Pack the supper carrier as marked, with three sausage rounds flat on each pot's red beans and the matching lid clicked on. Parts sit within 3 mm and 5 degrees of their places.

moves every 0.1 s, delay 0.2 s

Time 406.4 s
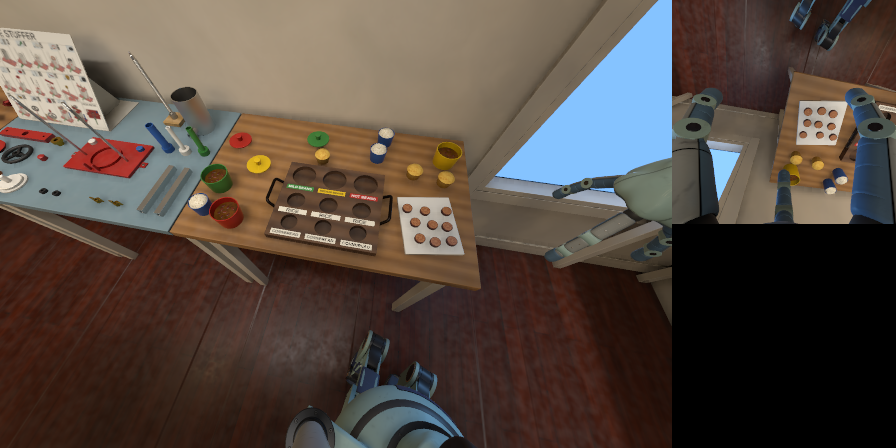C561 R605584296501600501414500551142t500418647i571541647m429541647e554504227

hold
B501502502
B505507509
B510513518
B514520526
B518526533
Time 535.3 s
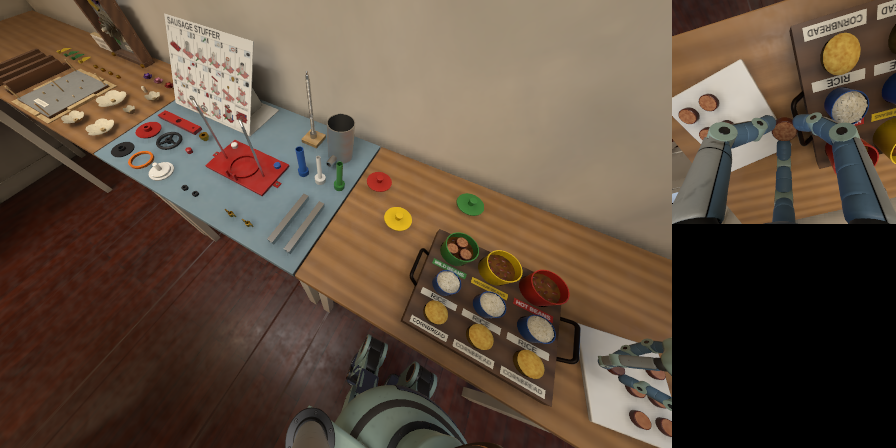C561 R633625246491600501474497597025t500481646i518510646m481510646e573509229

R471501546502493507500
R471501546502494507500
R472501545502494506500
R472501546502494506500
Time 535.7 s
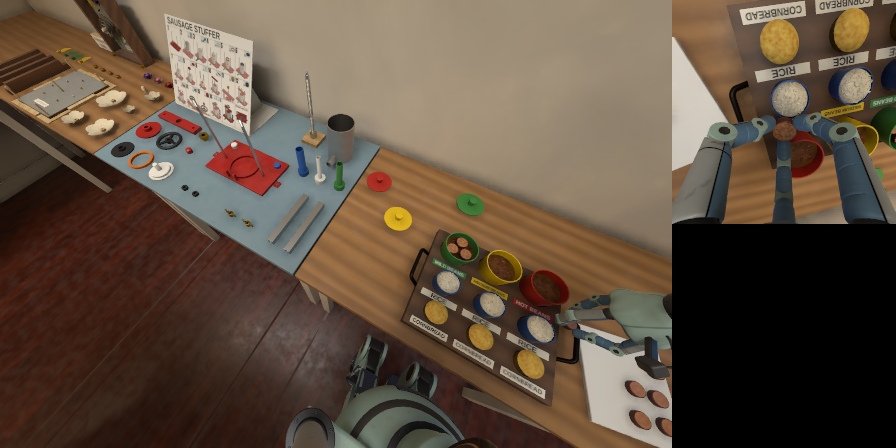C561 R621625266482598501465493594025t500481646i518510646m481510646e571510234

R472500546502494507500
R476501540501495506500
R479501534501496505500
R484501525502497504500
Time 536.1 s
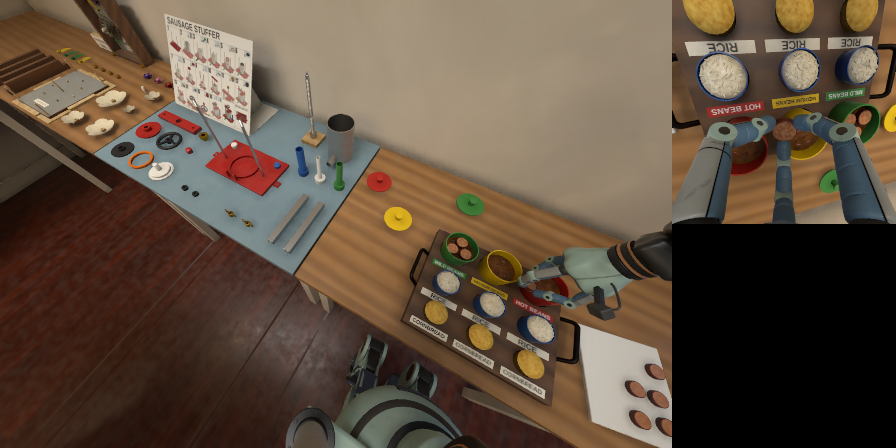C561 R608625286473596500458488590025t500481646i518510646m481510646e572513241

R490501516502498503500
R495500508
hold
hold
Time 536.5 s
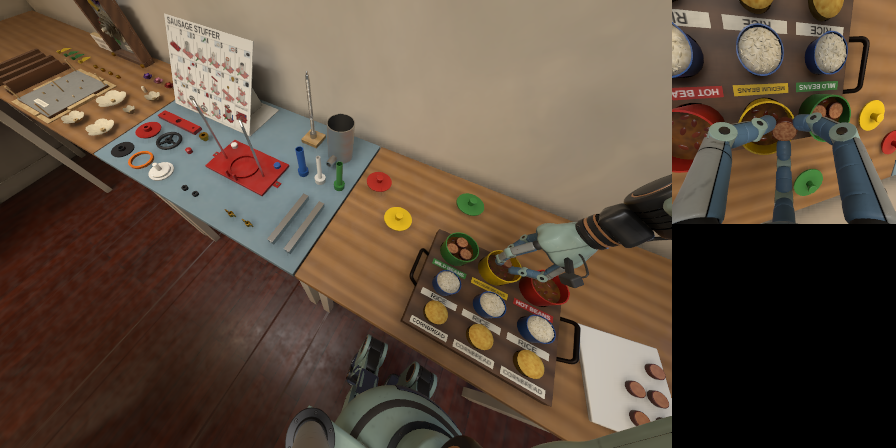C561 R601625298467595500454484587025t500481646i518510646m481510646e573515246

hold
R502506499
R502511499500500499500
R502514499
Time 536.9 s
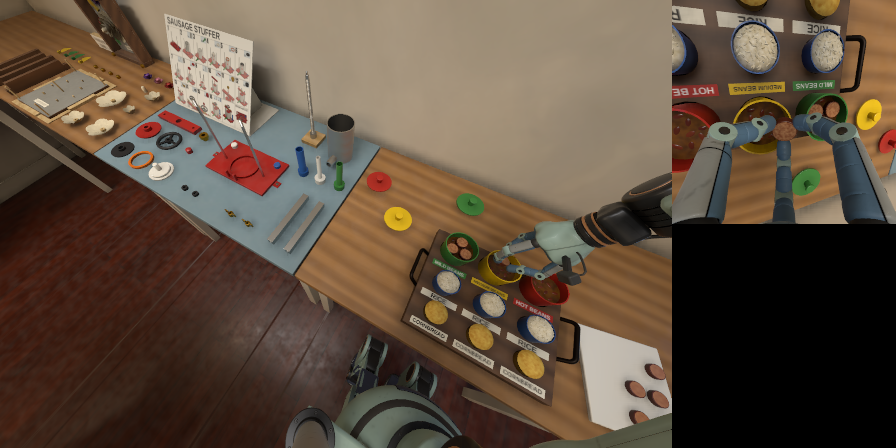C561 R601625298467594501454483587025t500481646i518510646m481510646e573515247

R500515500
R500512500
R500508500
hold
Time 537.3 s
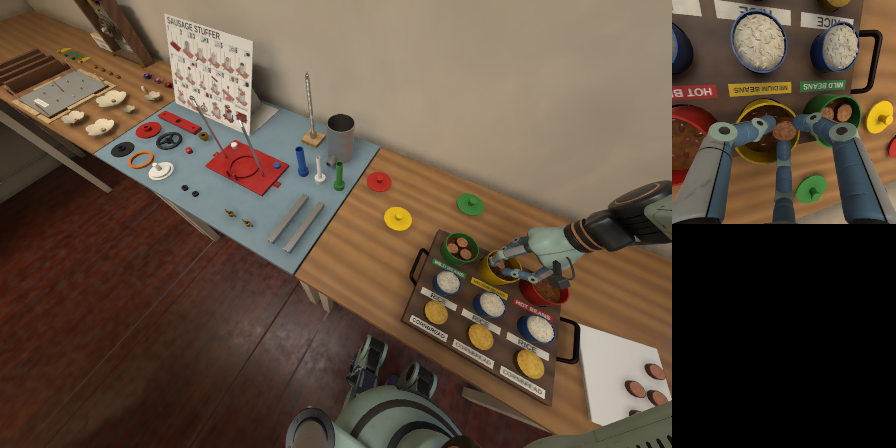C561 R601631298468595501454484587025t500481646i518510646m481510646e575517249

R500501500
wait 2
Rt500502499i496498498m504498498
Rt500499500i499500500m501500500
Rt500498500i502501500m498501500
Rt500496500i504502500m496502500
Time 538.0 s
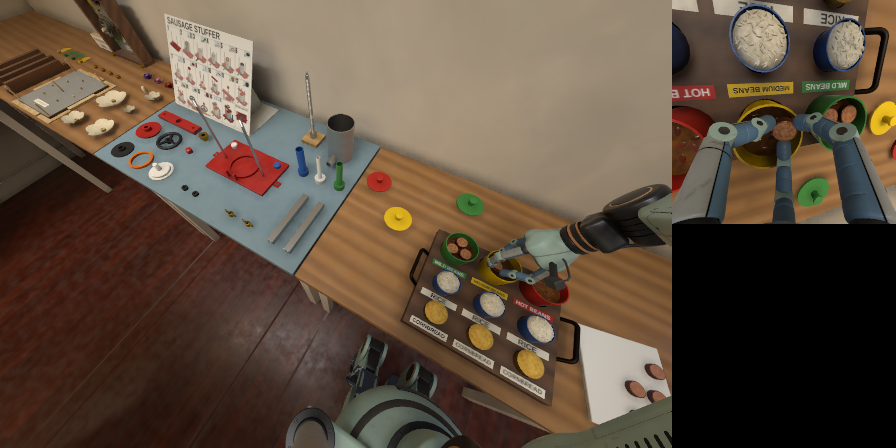C561 R601633298468595501454484587025t500480646i518510646m481511646e576518249

Rt500494500i506503500m494503500
Rt500494500m496503500
Ri503502500
hold
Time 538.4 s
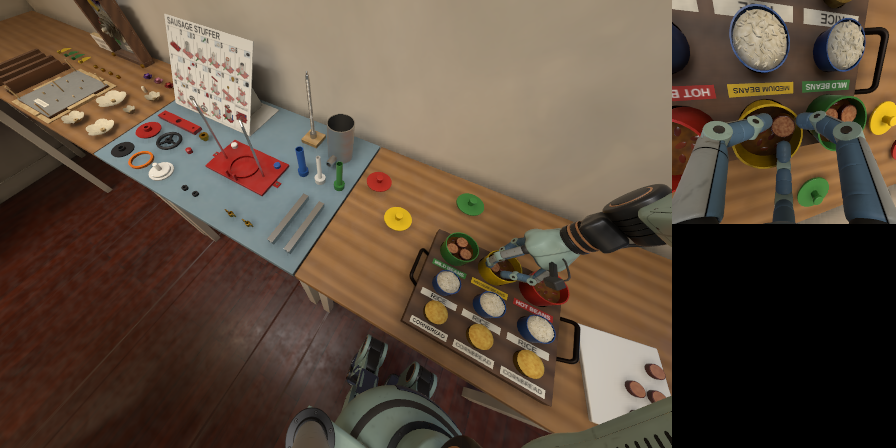C561 R601633298468595501454484587036t500475646i522513646m477513646e576518249

R500498500
R500493500
R500489500
R500487500
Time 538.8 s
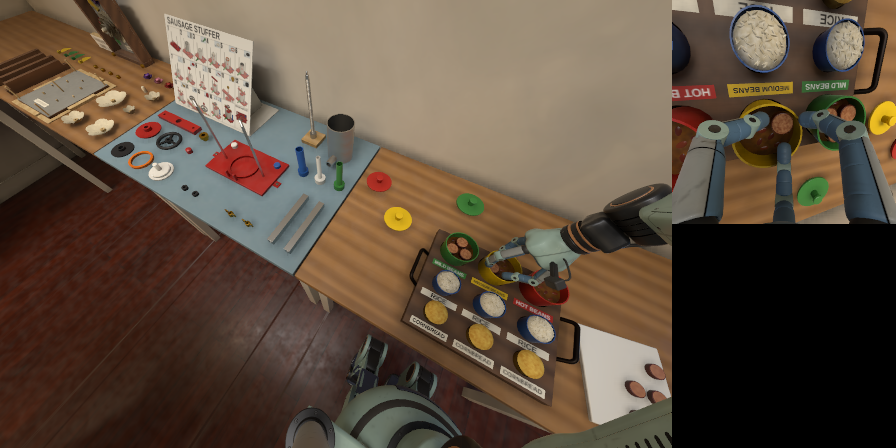C561 R601631298468595501454484587040t500472646i524514646m476514646e575517249

R500489500
hold
hold
R500500500
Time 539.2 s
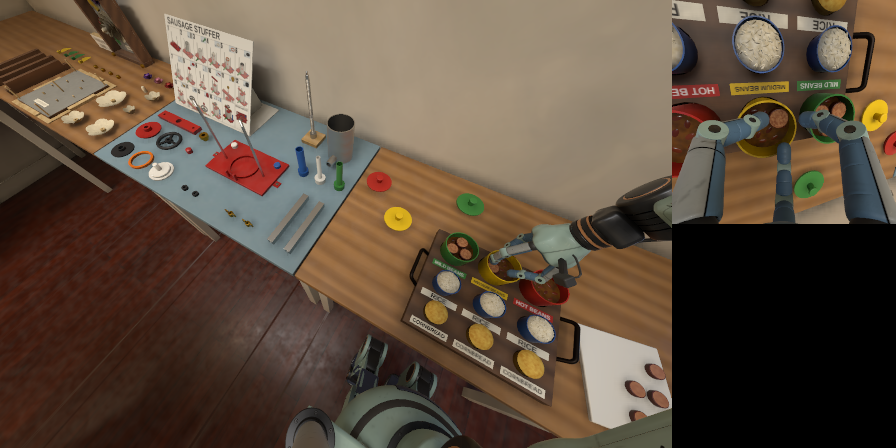C561 R601627298468595501454484587040t500472646i524514646m476514646e574516247

hold
R503500496
R509500490500501499500
R517500482499502497500
R525500473499502496500
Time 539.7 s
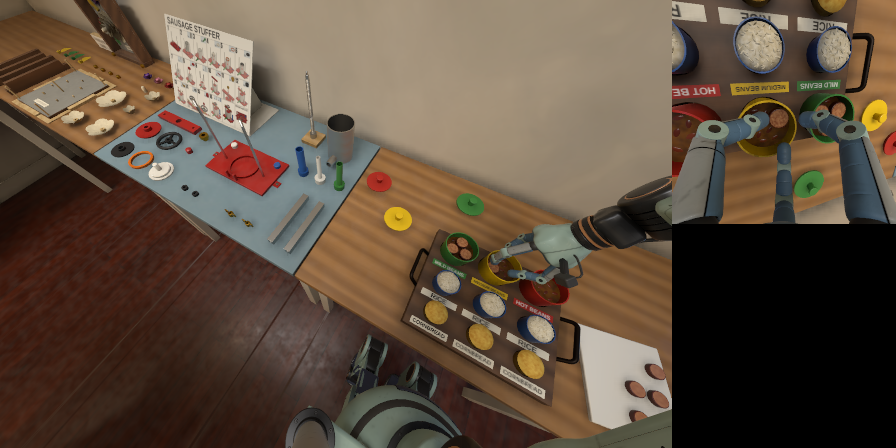C561 R602627297468595501454484587040t500472646i524514646m476514646e574516247

R530500468499503495500
R532500465499503495500
R532500464499503495500
R533500463499503494500
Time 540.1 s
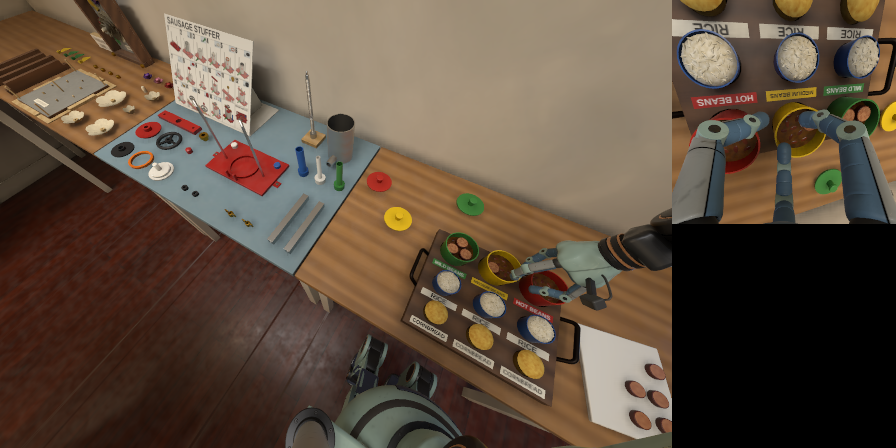C561 R612627286473596501457487589040t500472646i524514646m476514646e575514243

R533500464499503494500
R533500465499503495500
R534500464499503494500
R533501464499503494500
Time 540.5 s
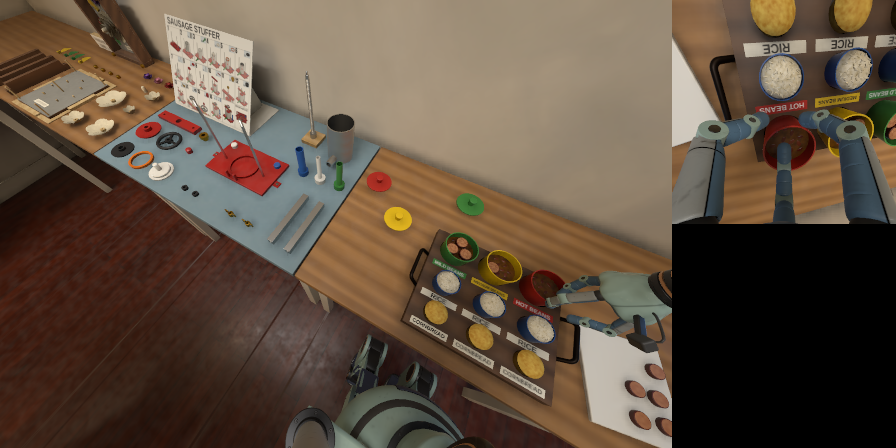C561 R626627271480598501460491591040t500472646i524514646m476514646e577513238

R532501464499503494500
R532501465499503494500
R533502464499504494500
R533504464499504495500
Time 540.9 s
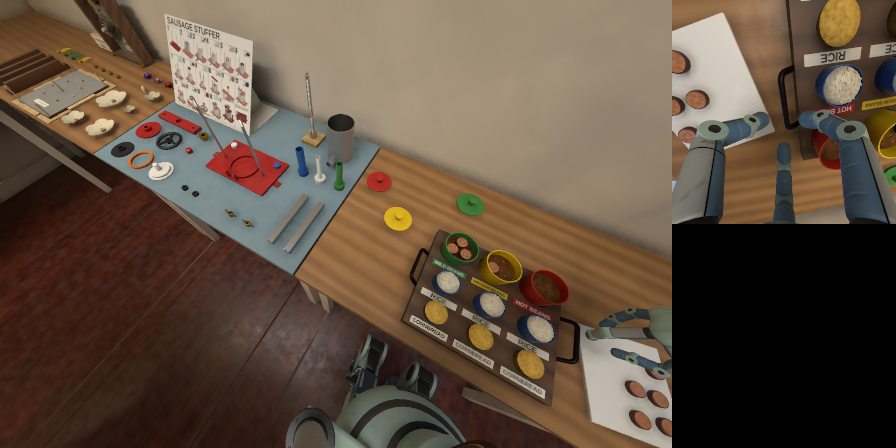C561 R641628255488599501464494593040t500472646i524514646m476514646e581514233

R531505467499503495500
R527507470499502495500
R520508478499502496500
R512509487
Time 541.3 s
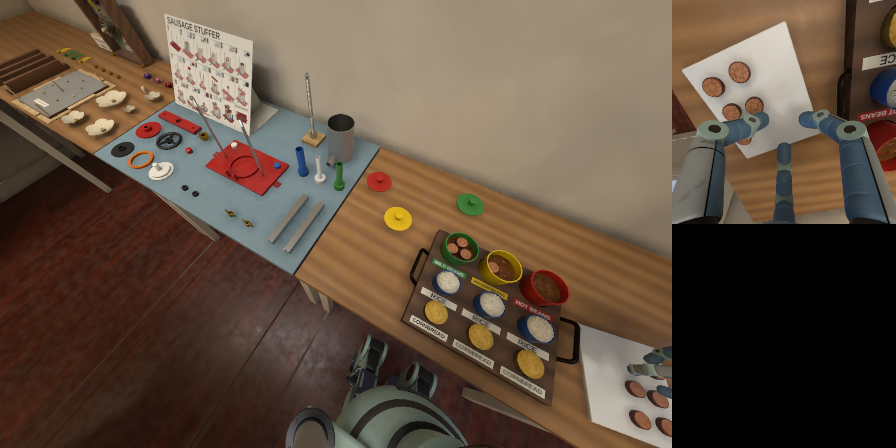C561 R655629239495600501468498595040t500472646i524514646m476514646e588516229

R506508494499501498500
R502504498
hold
hold
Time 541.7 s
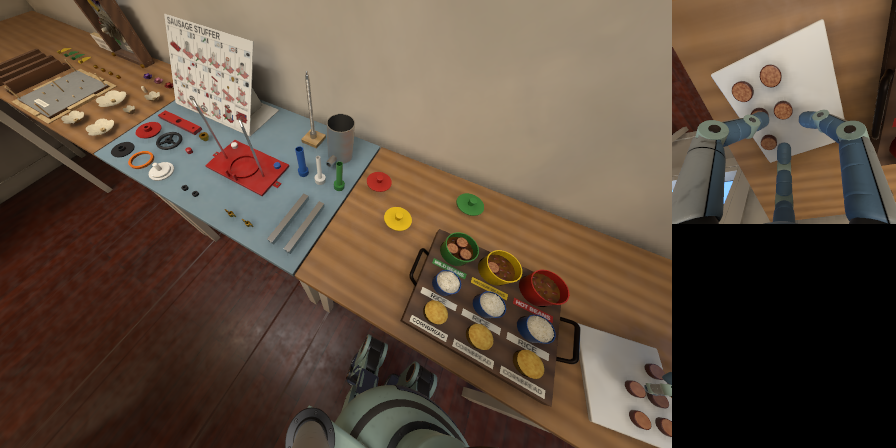C561 R661633232499600500470500595040t500472646i524514646m476514646e592518227

R500509500
R500518500
R500524501
R500525500
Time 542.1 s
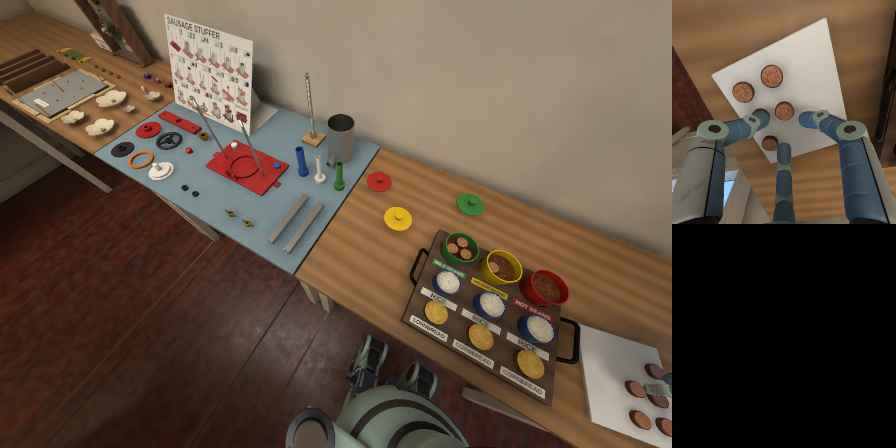C561 R661634232500600500470500596040t500472646i524514646m476514646e593519228

R499519500
R499512500
R500506500
hold
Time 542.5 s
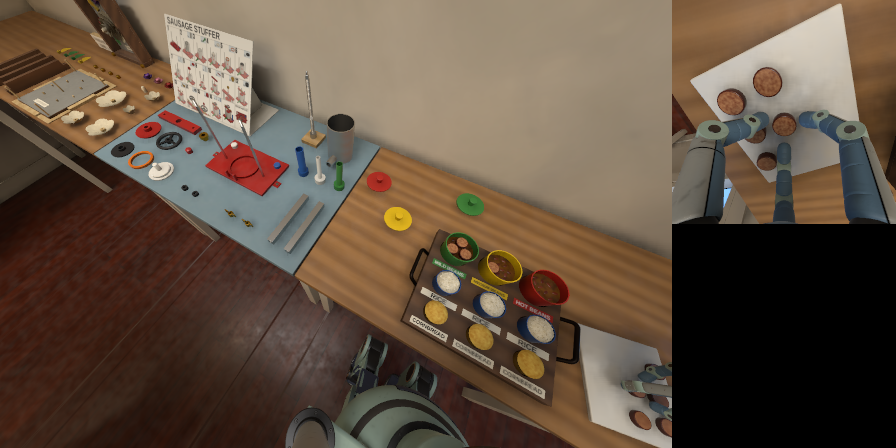C561 R661644232500600500470500596040t500472646i524514646m476514646e598522229

hold
hold
Rt500509500i496498500m508495500
hold
Rt500504500i496498500m504498500
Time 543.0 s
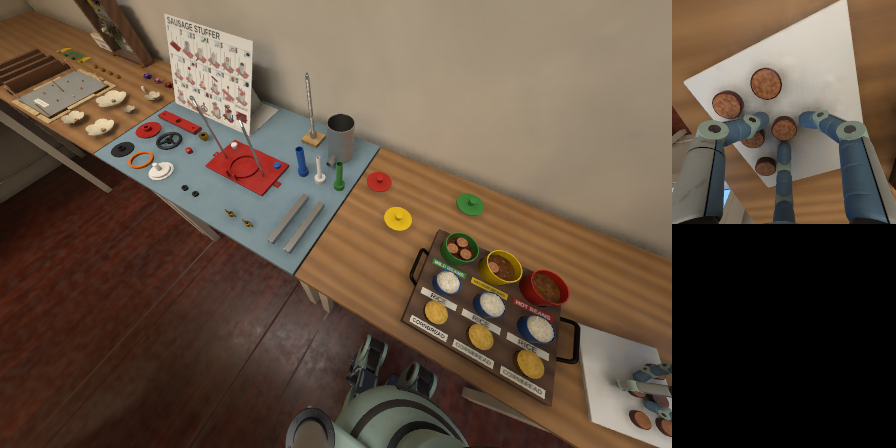C561 R661645232500600500470500596040t500472646i524514646m476514646e598523229

Rt500503500i496498500m503498500
Ri496497500m499500500
Rt500501499i498499499m502499499
Rt500504498i494497497m507496497
Rt500506497i492496496m509495496
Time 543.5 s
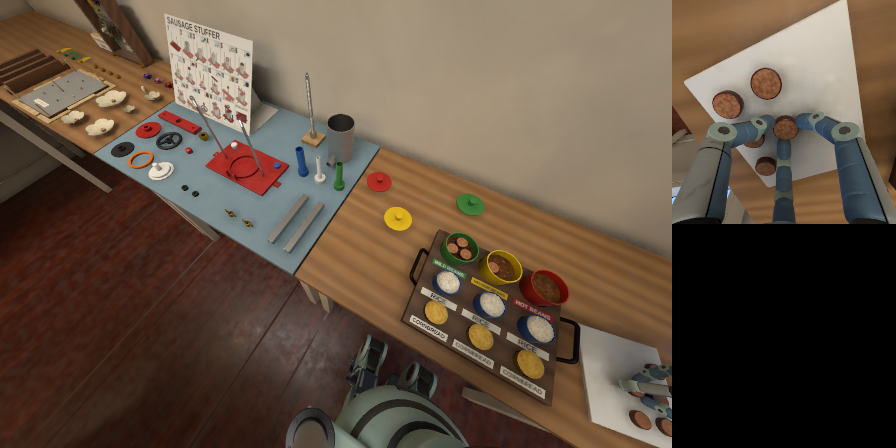C561 R661645232500600500470500596027t500480647i520512647m482511647e598523229

R500495500
R500485500t500504499i494497498m506497498
R497474503t500503499i496497498m504498498
R493465508499499500500
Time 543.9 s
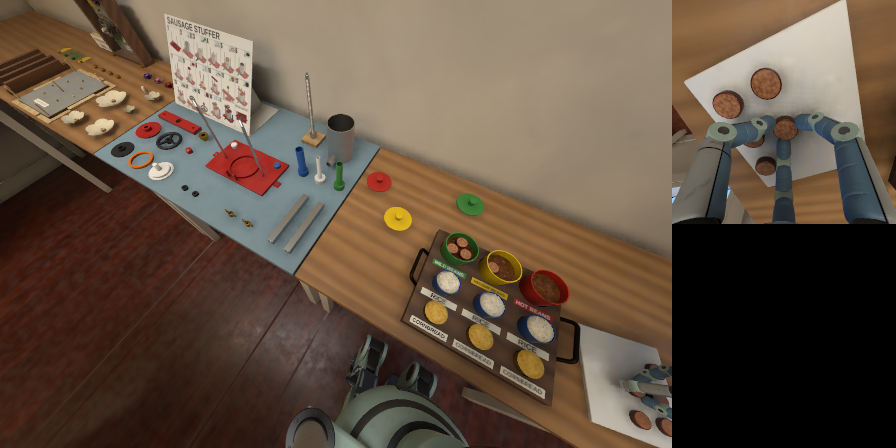C561 R661645232500600500470500596025t500481646i519511646m483510646e598523229

R485463517498498499500
R476469527497497499500i495498498
R470479534497497499500
R468488537497496499500t500504498m505497498
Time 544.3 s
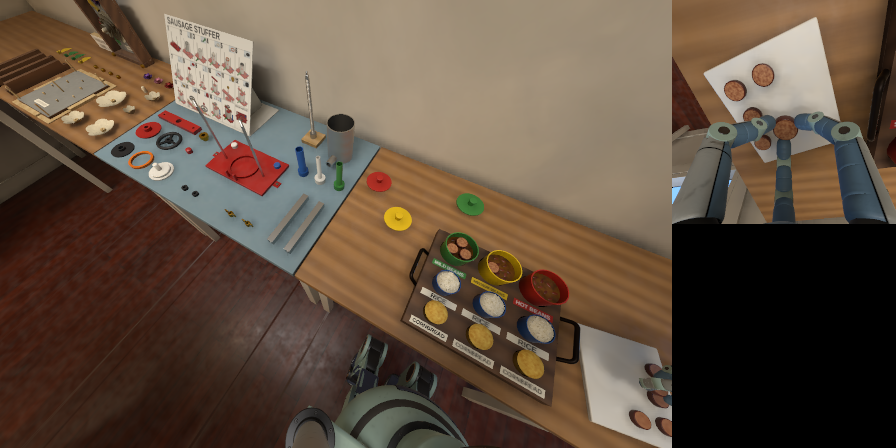C561 R658631236501600498469502595025t500480646i520511646m483510646e588516229

R467494538496496499500i494497497m506497497
R466498538496496499500t500503499i496497498m505498498
R466500538497496499500
R466500539497497499500i495497498
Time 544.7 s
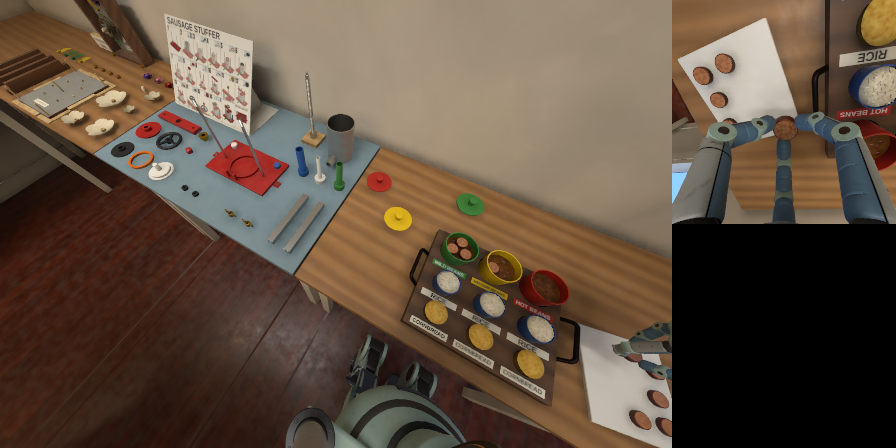C561 R644624252504600493464508593025t500481646i519511646m483510646e576511233

R466501539497497499500
R466501539497496499500
R466500539496496499500
R467500538496496499500
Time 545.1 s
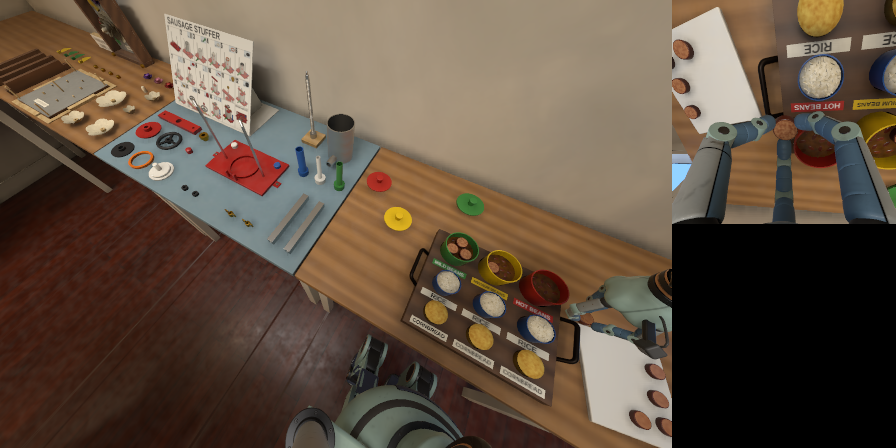C561 R630625269506599488460514590025t500480646i520511646m483510646e569510236

R469500536497496499500
R472500532498497499500
R477500526498498499500i495498499m504498499
R484500517
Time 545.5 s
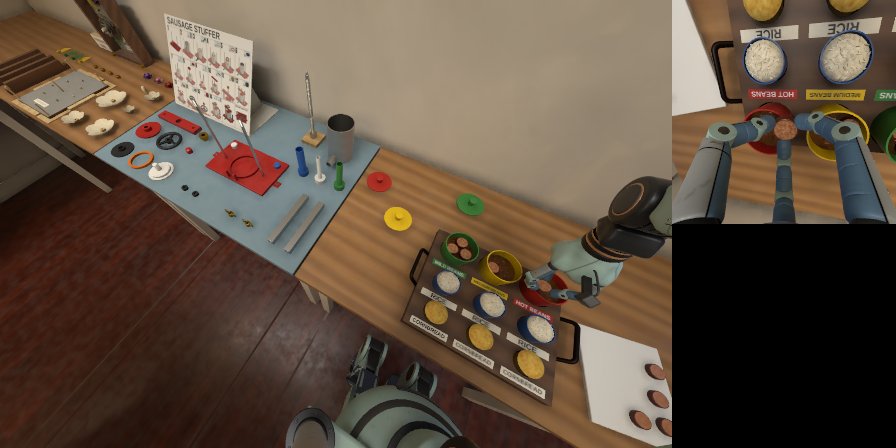C561 R615625285510598482454520587025t500480646i520511646m483510646e566511242

R492500509500499500500
Ri495498498m504497498
hold
hold
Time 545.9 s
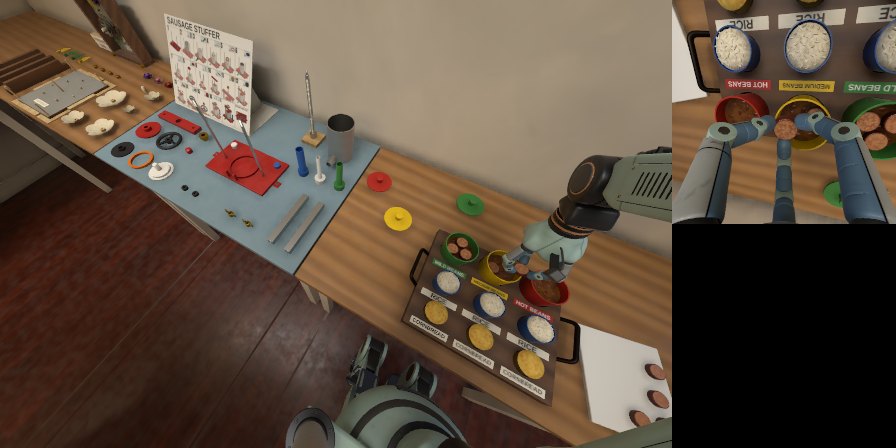C561 R608624294511597481453523585025t500480646i520511646m483510646e565512246

R500506501500500501500
R500512501
R500514501
R500515500
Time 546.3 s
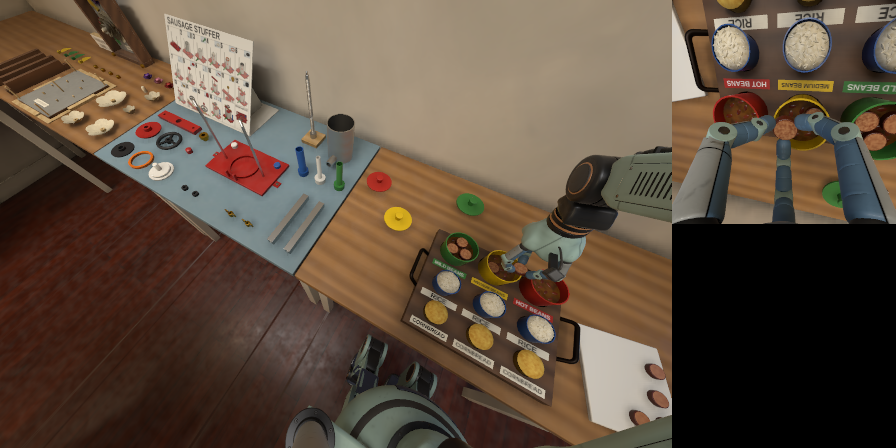C561 R608626294510598481452522585025t500480646i519511646m482510646e566513247

R500512500
R500507500
R500503500
hold
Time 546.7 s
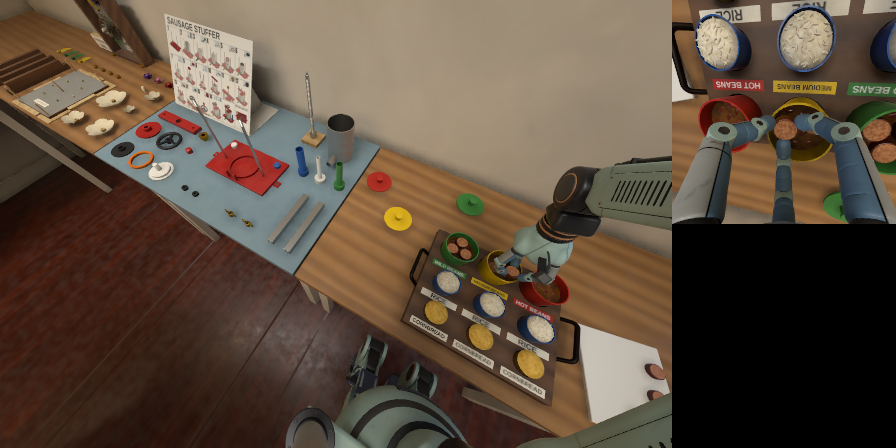C561 R608631294510598481452522585025t500480646i519511646m482510646e567515249

hold
Ri497498499m504499499
Rt500501500i499499500m501500500
Rt500499500i501501500m499500500
Rt500497500i503502500m497501500
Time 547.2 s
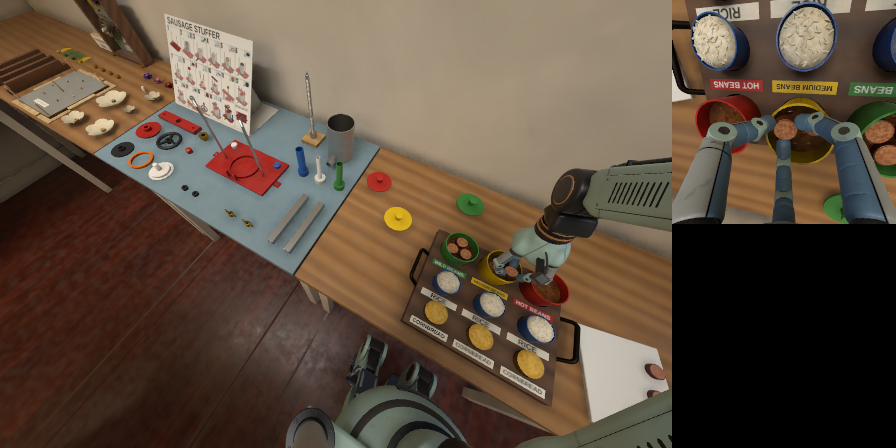C561 R608632294510598481452522585025t500480646i519511646m482510646e567515250

Rt500495500i504503500m495502500
Rt500493500i505503500m495503500
Ri502501500m496503500
hold
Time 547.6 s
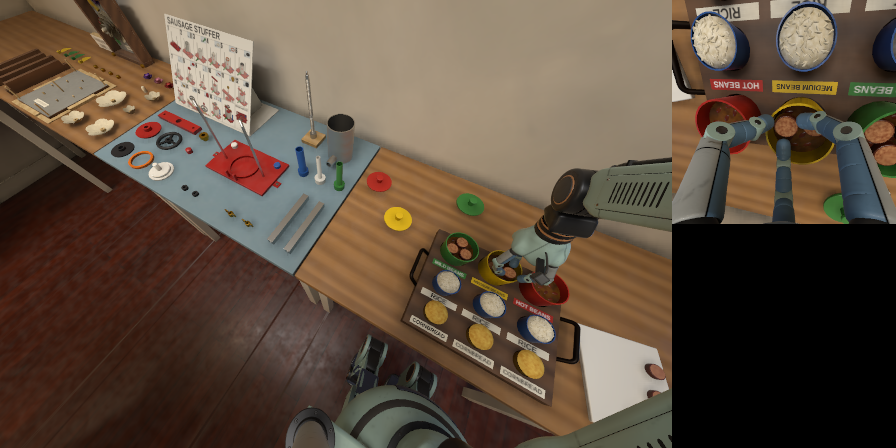C561 R608632294510598481452522585032t500477646i522513647m480511646e567515250

R500499500
R500495500
R500491500
R500488500
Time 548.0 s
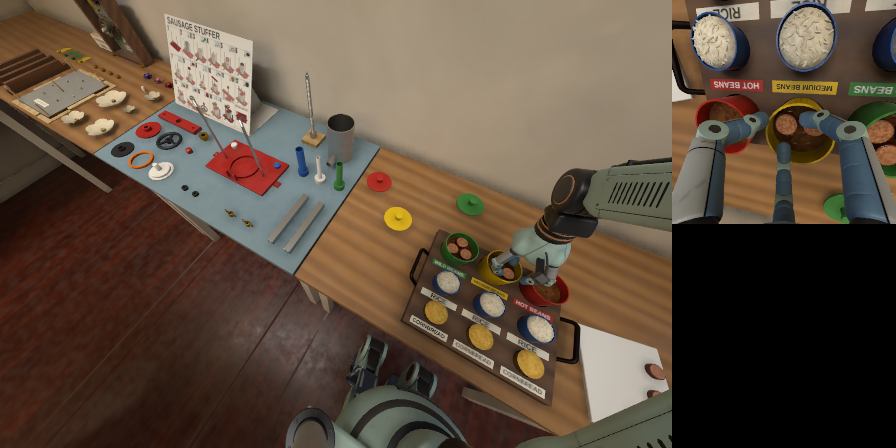C561 R608632294510598481452522585040t500472646i524514647m476514646e567515250

R500487500
R500492500
hold
R500500500
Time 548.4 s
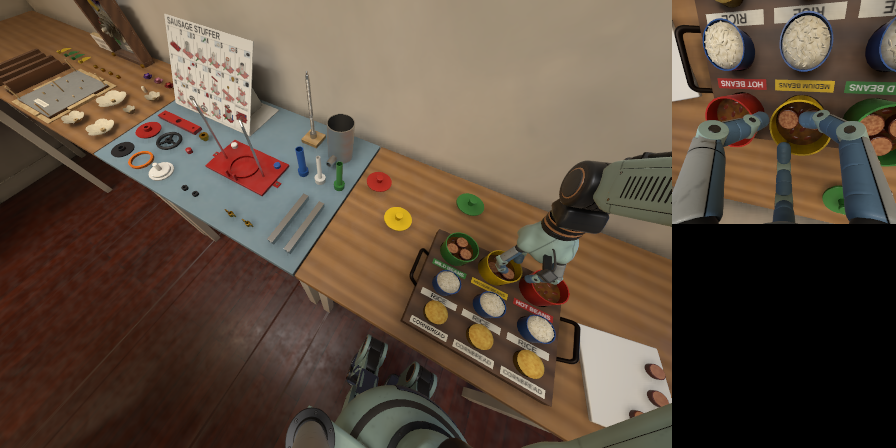C561 R608627294511598481452522585040t500472646i524514647m476514646e566513247

hold
R501500499
R509500493
R518500486501500501500
R528500479502500501500
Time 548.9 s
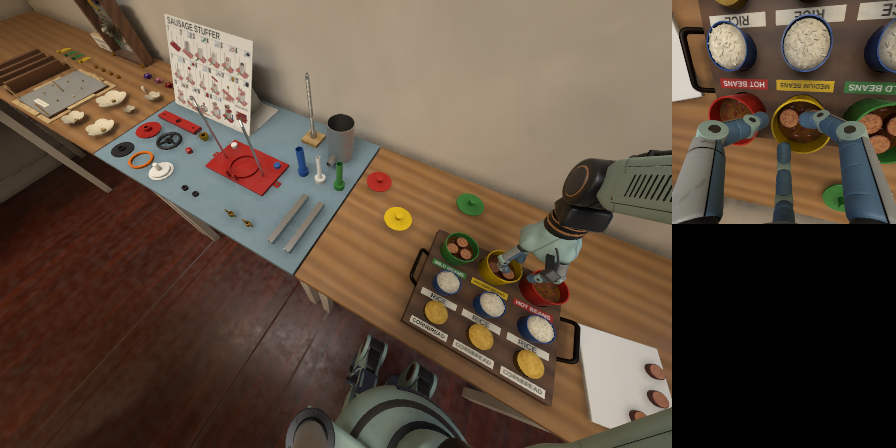C561 R608627294510598481452522585040t500472646i524514647m476514646e566513247

R536500472503500501500
R541500468504500502500
R544500466504500502500
R544500466503500502500
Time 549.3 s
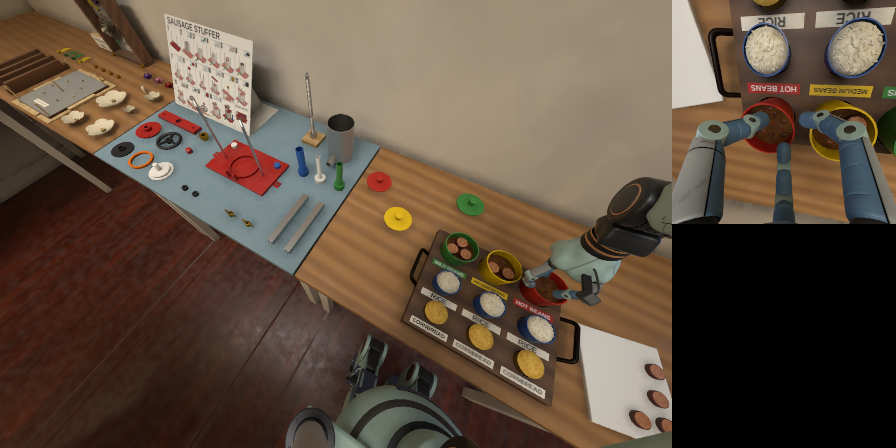C561 R622627283508598484452518586040t500472646i524514647m476514646e569513243

R544500467503500501500
R545500466503500501500
R545501465503500501500
R545501465503500502500
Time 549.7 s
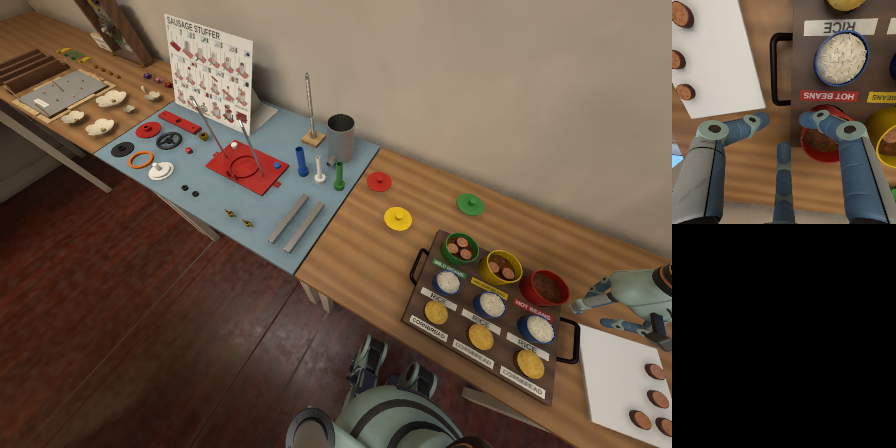C561 R641627269505599490451512587040t500472646i524514647m476514646e576513239

R544502466504500502500
R544503467504500501500
R544504467503500501500
R538507470502500501500
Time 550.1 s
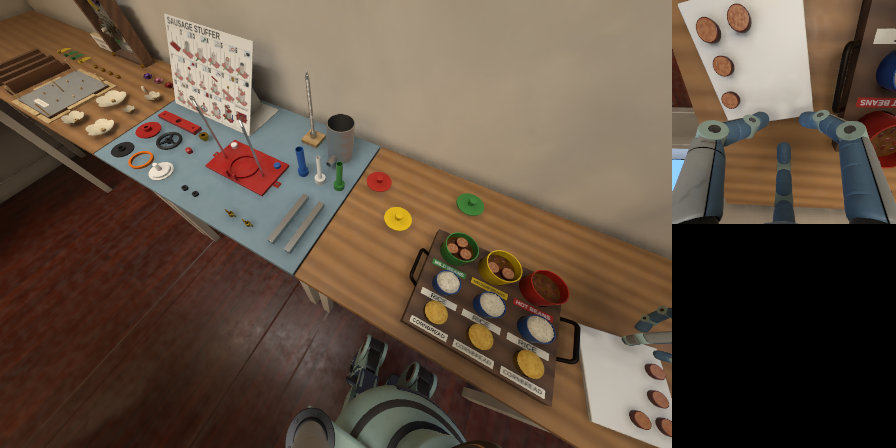C561 R660627253502600495451505587040t500472646i524514647m476514646e587518236

R533510475502500501500
R521511484502500500500
R511510491
R504506497
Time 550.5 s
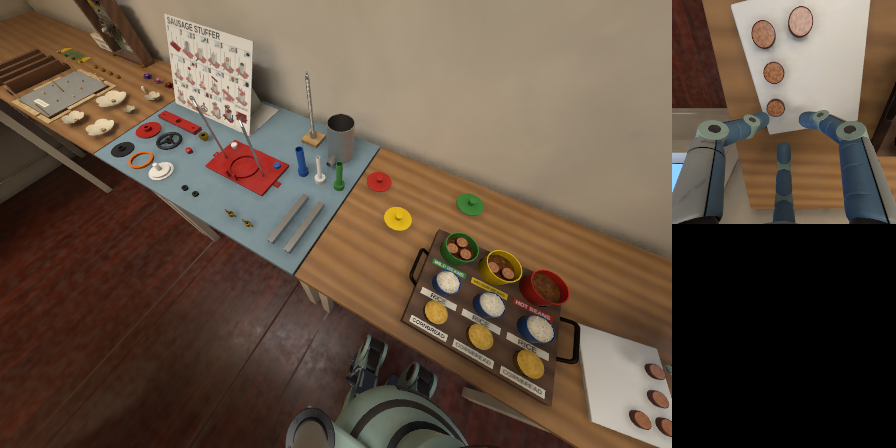C561 R676631241500600499451501587040t500472646i524514647m476514646e600525231

hold
R500500500
hold
R500501500
R500509501
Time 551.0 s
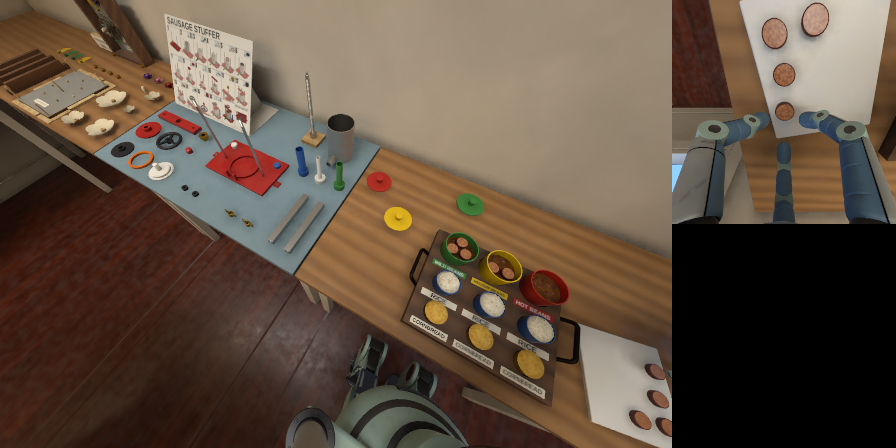C561 R678633240500600500451500587040t500472646i524514647m476514646e603527230

R500518501
R500523500
R500524500
R499519500
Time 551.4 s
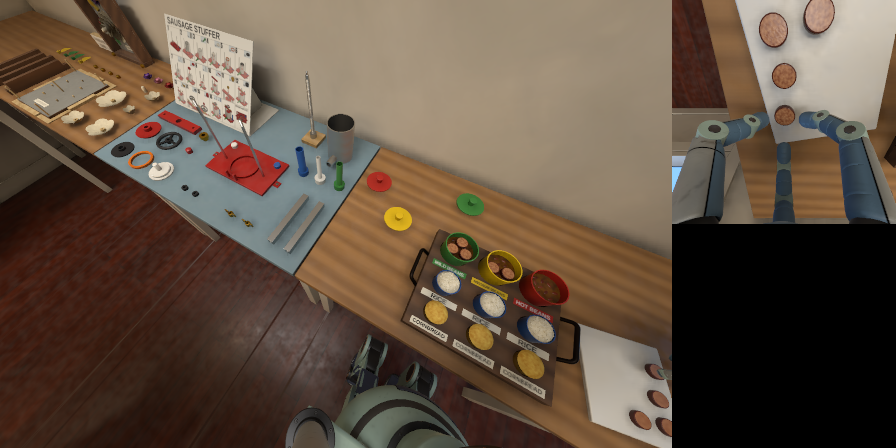C561 R678638240500600500451501587040t500472646i524514647m476514646e604529231

R499513500
R500506500
hold
hold
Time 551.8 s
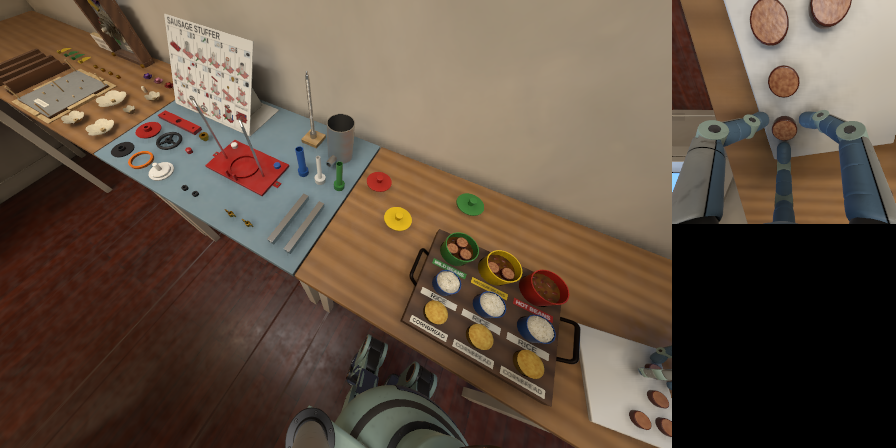C561 R677645240500600500451500587040t500472646i524514647m476514646e607532231

Rt500509500i496497500m504498500
hold
Rt500504500i496497500
Rt500503500i496498500m504498500
Ri496498500
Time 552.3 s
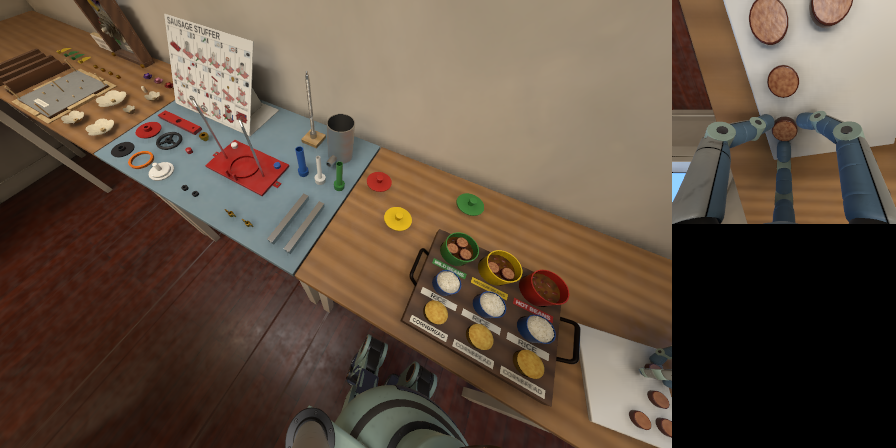C561 R677645240500600500451501587029t500480646i521512647m479512646e608532231

Ri496498500m504498500
Rt500502499i496498498m503498499
Rt500505497i492496496m507496496
R500495500t500506497m508496496
R500486500
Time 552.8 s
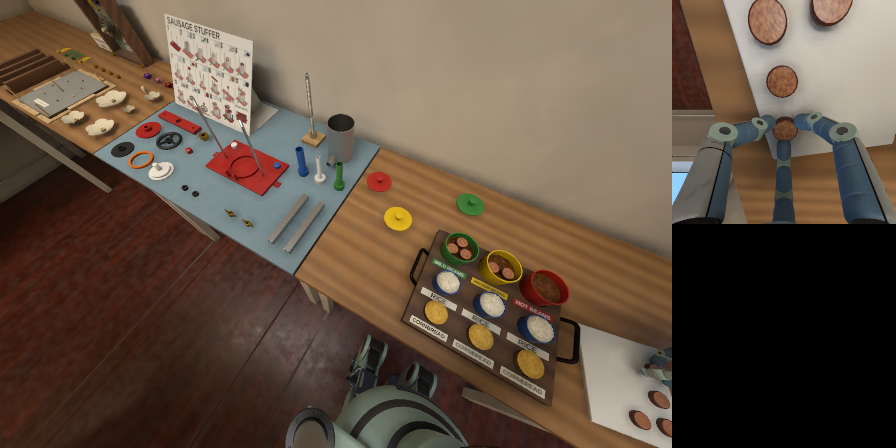C561 R678645240500600500451501587026t500480647i519511647m481511647e608532231

R497474503501500500500i493496497
R492464507
R483463514501500500500
R473469523502500499500
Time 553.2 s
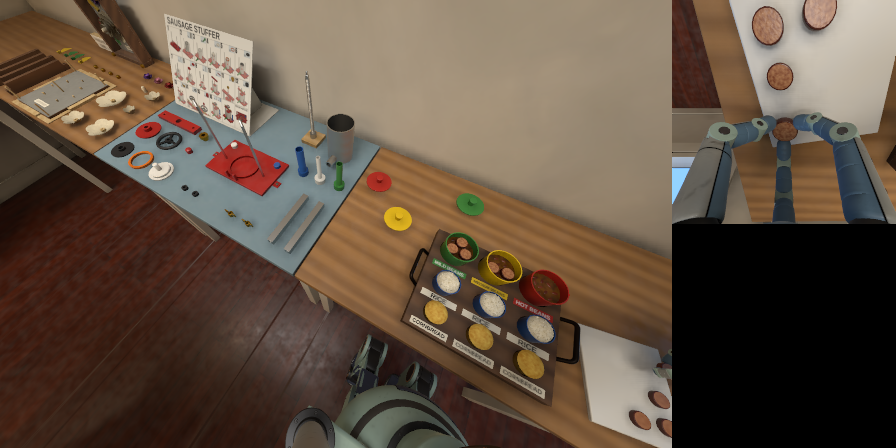C561 R676637241500600500451500587025t500481646i518510646m481511646e605529231

R466479529503500499500
R463488532503500499500
R462495533503501499500
R462498533504500499500
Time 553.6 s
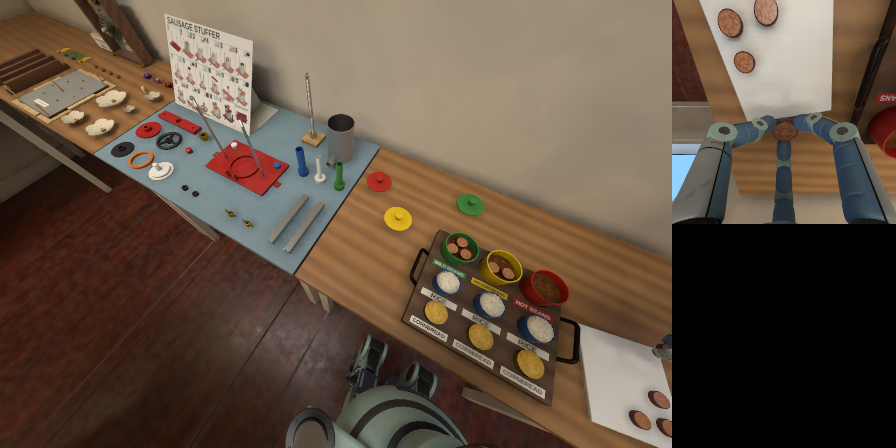C561 R664625251502600504451498587025t500481646i518510646m481511646e592519232

R460499534504500498500
R460500534503500498500
R461500534503500499500
R462500533504500499500
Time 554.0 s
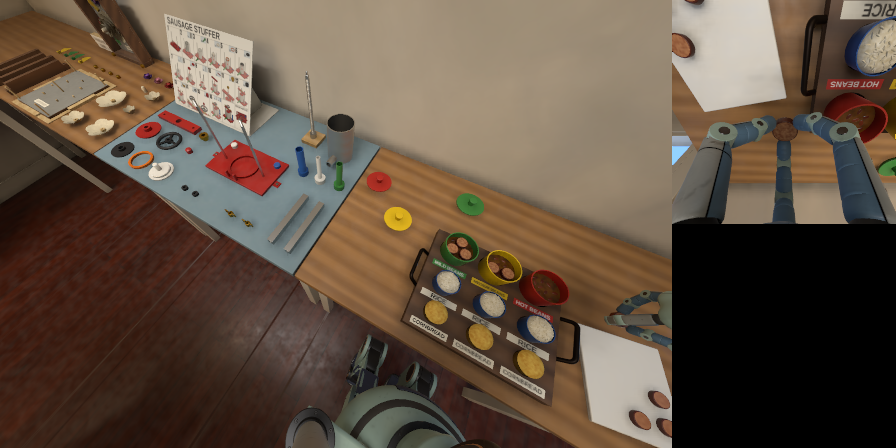C561 R647625267506599508451495587025t500481646i518510646m481511646e579513234

R461500533504500499500
R460500534503500499500
R461500533503500499500
R462500533504500499500
